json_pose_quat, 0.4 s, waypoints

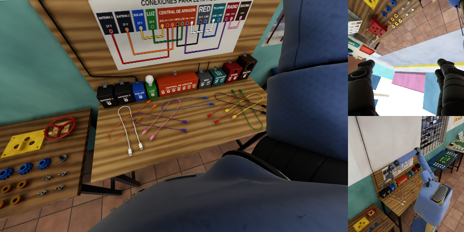R 447 329 603, -40 62 -67, -72 -66 -19, 152, tips 0 -92 177, 15 90 178, -15 90 178. Base. Head -20 54. Camera 124 -27 653, 55 -20 -81, -34 -94 0
{"arm": {"position": [0.447, 0.329, 0.603], "rotation": [0.239, -0.851, 0.333, 0.327], "gripper": 0.152, "thumb": [0.000, -0.092, 0.177], "index": [0.015, 0.090, 0.178], "middle": [-0.015, 0.090, 0.178]}, "base": [0.000, 0.000, 0.000], "head": [-0.349, 0.944]}

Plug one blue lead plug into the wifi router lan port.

{"arm": {"position": [0.490, 0.280, 0.526], "rotation": [0.162, -0.709, 0.595, 0.343]}}
